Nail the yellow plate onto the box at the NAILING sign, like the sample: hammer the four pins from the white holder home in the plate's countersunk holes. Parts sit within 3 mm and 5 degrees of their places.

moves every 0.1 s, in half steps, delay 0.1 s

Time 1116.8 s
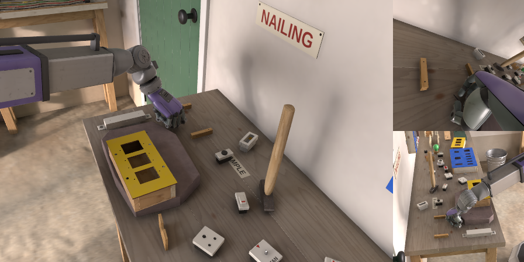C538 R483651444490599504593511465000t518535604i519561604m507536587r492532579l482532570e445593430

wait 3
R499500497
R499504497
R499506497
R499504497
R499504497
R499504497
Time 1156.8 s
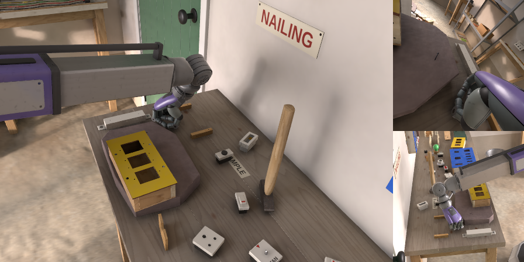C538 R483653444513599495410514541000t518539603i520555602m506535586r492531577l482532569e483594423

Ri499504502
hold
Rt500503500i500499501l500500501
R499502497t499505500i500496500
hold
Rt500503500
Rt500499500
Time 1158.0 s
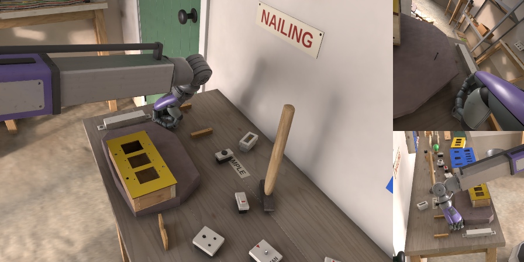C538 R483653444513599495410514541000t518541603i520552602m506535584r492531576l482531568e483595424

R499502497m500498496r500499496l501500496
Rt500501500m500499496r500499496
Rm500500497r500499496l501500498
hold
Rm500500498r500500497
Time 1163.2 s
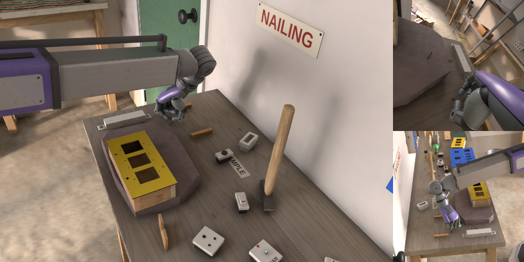C538 R485649447513599494409514540000t517535604i518561604m507536587r492532578l482532570e486591427

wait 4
R499484497
R499468497500502500500
R499446497
R499436497502506501500
R499444497502518501500
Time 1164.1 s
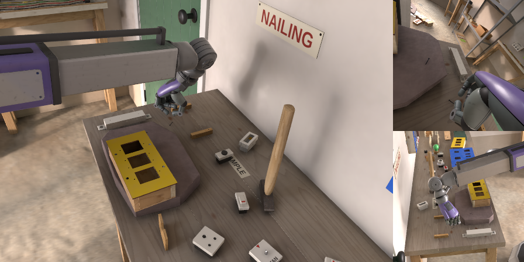C538 R485642447513599494410514541000t517535604i518561604m507536587r492532578l482532571e485586427

R498466496503530502500
R498482496503538502500
R498490496504540501500
R499494494504542501500
R499494494506540502500
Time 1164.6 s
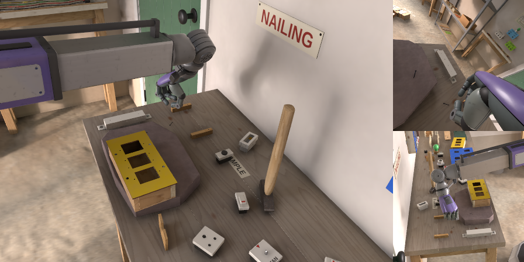C538 R485635447510599493424512564000t517535604i518561604m507536587r492532578l482532571e483579421

R501494496505540503500
R499494497503540502500
R498494496504542501500
R498492496504540501500
R498492496504540501500
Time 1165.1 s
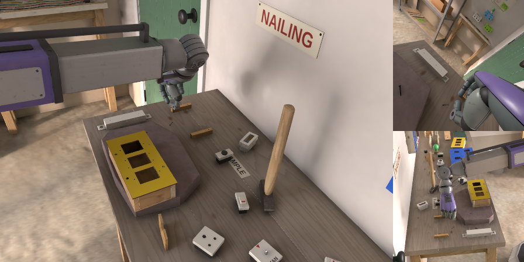C538 R485634446506600494451508587000t517535604i518561604m507536587r492532578l482532571e479579413

R499494497504540501500
R498494496504540501500
R498494496504540501500
R498494496504540501500
R498494496504540501500
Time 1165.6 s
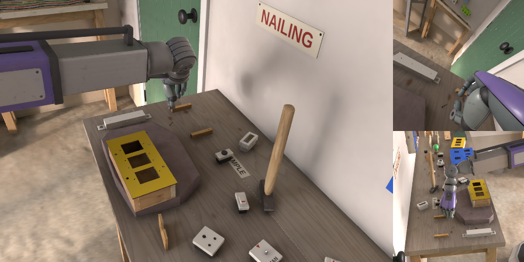C538 R484633446503600496484505599000t517535604i518561604m507536587r492532578l482532571e471579408

R498492496504540501500
R499494494503540502500
R499494494503540502500
R498494496504540501500
R497494498504540501500
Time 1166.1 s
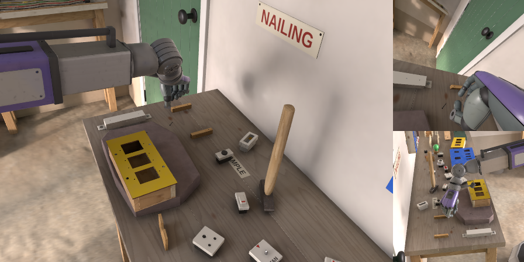C538 R484632445500600498518502598000t517535604i518561604m507536587r492532578l482532571e463578404

R497496498503540499500
R499500497503540499500
R499502497500540500500
R499502497500540500500
R498500499500540500500
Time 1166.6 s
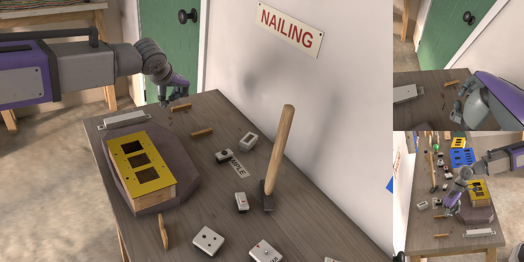C538 R484632445499600500551500586000t517535604i518561604m507536587r492532578l482532571e454579404

R499502497501542498500
R498502499500542500500
R499502497500540500500
R501500498500540500500
R499502497498540499500
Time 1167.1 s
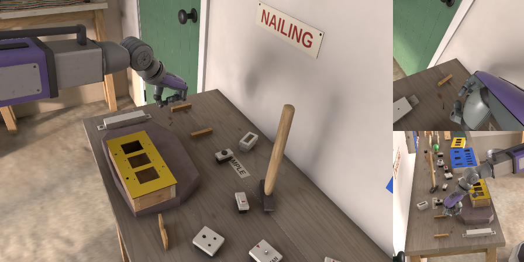C538 R484633445499600500578500563000t517535604i518561604m507536587r492532578l482532571e447579408

R498502499498540499500
R498502499500540500500
R499502497500542500500
R499502497500540500500
R501500498500540500500
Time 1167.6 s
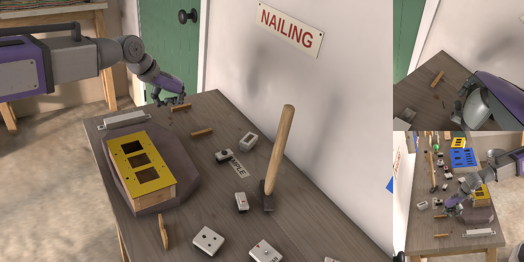C538 R484634445499600500595500532000t517535604i518561604m507536587r492532578l482532571e442580414

R500500500500540500500
R498502499500542500500
R499502497500542500500
R501504498500540500500
R501514498501540503500
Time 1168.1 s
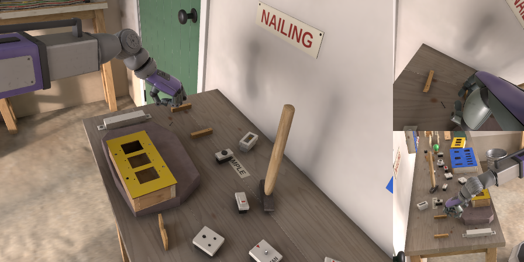C538 R484635445499600501600501498000t517535604i518561604m507536587r492532578l482532571e440581422

R501530498500538507500
R501548498503538514500
R502558497503534517500
R502552497503528517500
R502538497504520512500
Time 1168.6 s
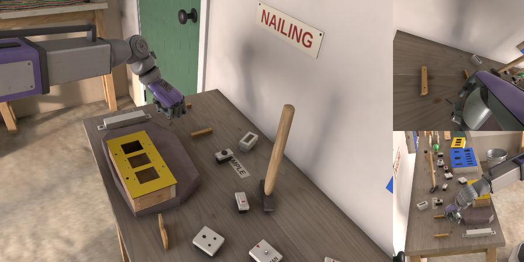C538 R484645445491600504594510467000t517535604i518561604m507536587r492532578l482532571e444587430

R499520497503512507500
hold
hold
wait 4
R499502497
R499508497500502500500
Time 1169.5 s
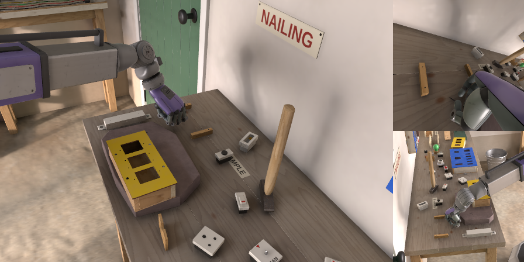C538 R484649446487599506591514460000t517535604i518561604m507536587r492532578l482532571e447590432

R497510498
R497510498500502500500
hold
hold
hold
